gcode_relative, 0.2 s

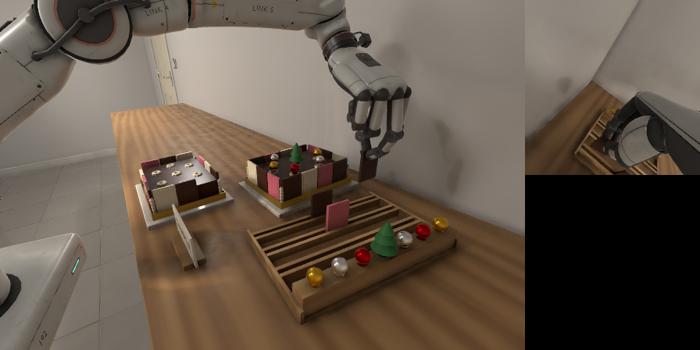R 801 -4 945, 0 0 -100, 18 -98 0, 2, tips 22 54 177, 34 77 178, 9 77 178, -13 57 86, -30 57 77. Camera 438 -406 1121, 27 87 -41, 94 -33 -6

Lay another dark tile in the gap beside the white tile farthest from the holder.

G91 G1 X-14.1 Y16.4 Z32.2 A0.0 B0.1 C7.5 S0.0
M100 (ring) -0.4 0.5 -1.4
M100 (little) -0.4 0.5 -1.2
